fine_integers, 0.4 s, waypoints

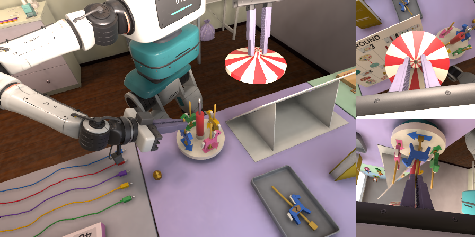R 347 -238 160, 19 84 -50, -97 22 0, 5. L 420 25 309, 31 -26 -91, -64 -77 0, 25. Base. Camera 643 -498 629, -51 43 -75, 72 69 -9
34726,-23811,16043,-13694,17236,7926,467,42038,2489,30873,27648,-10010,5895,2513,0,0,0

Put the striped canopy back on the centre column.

34736,-23804,15076,-13701,17243,7917,10,42027,2489,30923,27645,-10010,5900,25,4,2,1
